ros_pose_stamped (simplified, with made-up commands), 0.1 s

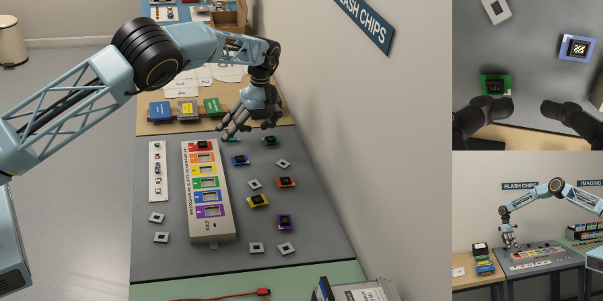R 919 185 69, -1 1 -100, -98 21 1, 32, tips 0 -29 157, 30 118 163, 0 26 159, -30 118 163. Camera 258 -768 899, 39 68 -62, 87 -49 1
pose: {position: {x: 0.9185, y: 0.1855, z: 0.0694}, orientation: {x: 0.628, y: -0.779, z: -0.007, w: 0.003}}
gripper: {position: 0.0318}
thumb: {thumb_x: 0.0000, thumb_y: -0.0291, thumb_z: 0.1573}
index: {index_x: 0.0303, index_y: 0.1180, index_z: 0.1628}
middle: {middle_x: 0.0000, middle_y: 0.0260, middle_z: 0.1592}
ring: {ring_x: -0.0303, ring_y: 0.1180, ring_z: 0.1628}

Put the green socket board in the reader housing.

pose: {position: {x: 0.9585, y: 0.1762, z: 0.0607}, orientation: {x: 0.640, y: -0.768, z: -0.003, w: 0.000}}
gripper: {position: 0.0322}
thumb: {thumb_x: 0.0000, thumb_y: -0.0289, thumb_z: 0.1576}
index: {index_x: 0.0303, index_y: 0.1223, index_z: 0.1587}
middle: {middle_x: 0.0000, middle_y: 0.0270, middle_z: 0.1601}
ring: {ring_x: -0.0303, ring_y: 0.1223, ring_z: 0.1587}
